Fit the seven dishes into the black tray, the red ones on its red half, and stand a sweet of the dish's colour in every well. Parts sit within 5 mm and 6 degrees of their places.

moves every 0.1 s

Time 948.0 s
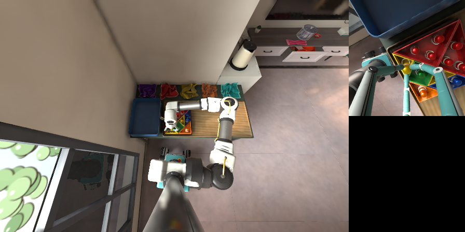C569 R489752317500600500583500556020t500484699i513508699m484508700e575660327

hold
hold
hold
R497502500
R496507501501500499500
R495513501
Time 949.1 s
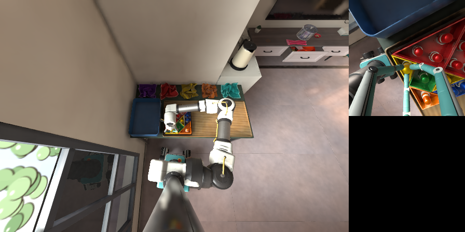C569 R489760316500600500583500556020t500484699i513508699m484508700e573664327

R499508499
Rt500504499i495497498m507497498
R499502499t500501500i498499500m502499500
Rt500499500i500501500m499500500
Rt500499500i501501500m499500500
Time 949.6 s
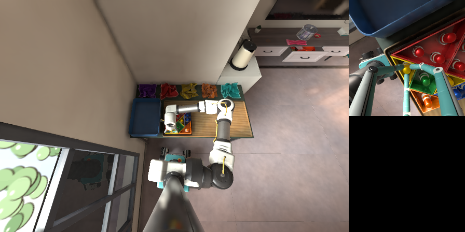C569 R488762317500600500583500556021t500484699i514508700m483509700e573666327

Rt500498500i502501500m498501500
Rt500497500i502501500
Rt500496500i503502500m497502500
Ri503502500m499501500
Ri503501500m500501499
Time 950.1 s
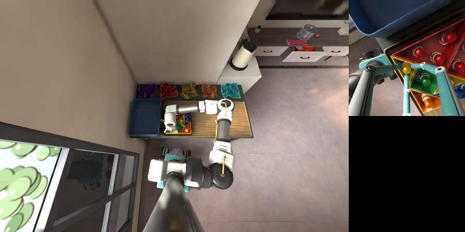C569 R488762317500600500583500556030t500479699i517511700m480511700e573666327

Rt500499500
hold
hold
hold
R499492500
R499483500t500497500i503502500m497501500
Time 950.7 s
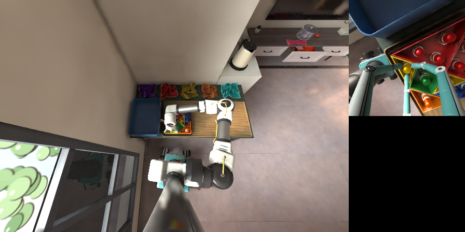C569 R488762317500600500583500556030t500478699i519511700m481511699e573666326

R500470500t500492500i508505500m492504500
R501459501t500486500i512507500m488507500
R505447505t500484500i515508500m486509500e513468498
R509438510i510506500m490506500e518462496
R514433515t500494500e523459493
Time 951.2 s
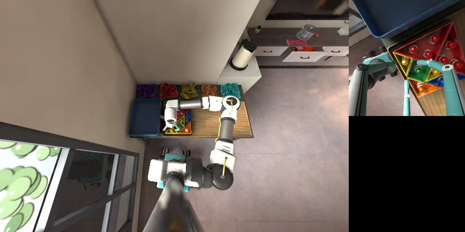C569 R490744319500600500583500556068t500460699i535520700m465520699e576656326

R518433518
R520440519
R519449518499500500500
R516462515
R511474512
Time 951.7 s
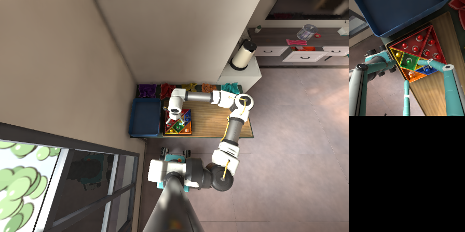C569 R497723326500600500583500556069t500459699i535521700m465520699e585643322

R507485507
R502492503500500500500
hold
hold
R499499499
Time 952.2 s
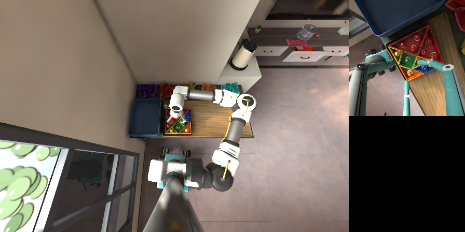C569 R499721327500600499583501556069t500459699i535521700m465520699e587642321

hold
hold
hold
hold
hold
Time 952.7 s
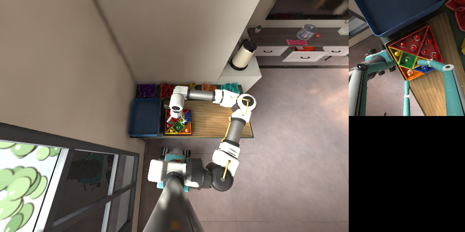C569 R499721327500600499583501556069t500459699i535521700m465520699e587642321

done
